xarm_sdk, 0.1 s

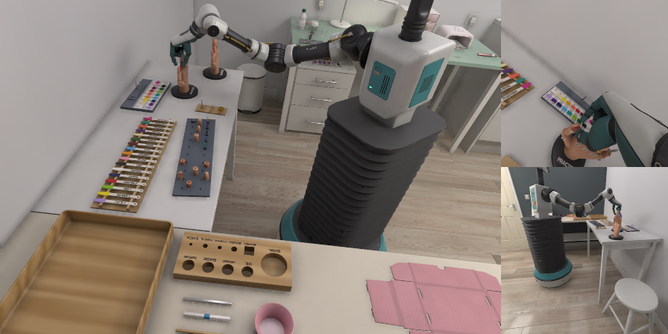R 545 -632 952, 8 -4 -100, 84 -53 9, 7, tips 15 31 124, 16 63 126, 6 44 74, -10 41 64, -22 40 58. Base. Camera 996 559 1516, -44 -60 -66, -85 53 8
arm.set_servo_cartesian([545.1, -631.7, 952.0, 174.7, -0.3, 58.0])
arm.set_gripper_position(61)
arm.move_thumb(14.7, 31.3, 124.3)
arm.move_index(15.8, 62.6, 126.2)
arm.move_middle(6.5, 43.6, 73.9)
arm.move_ring(-9.8, 40.7, 64.4)
arm.move_little(-21.7, 39.7, 58.2)
base.move(0.0, 0.0, 0.0)

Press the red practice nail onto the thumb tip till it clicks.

arm.set_servo_cartesian([541.8, -627.4, 954.7, 174.8, -0.3, 57.9])
arm.set_gripper_position(32)
arm.move_thumb(14.7, 34.3, 124.3)
arm.move_index(15.8, 58.6, 126.2)
arm.move_ring(-9.8, 40.7, 65.9)
arm.move_little(-20.7, 38.7, 59.2)
base.move(0.1, 0.1, 0.0)
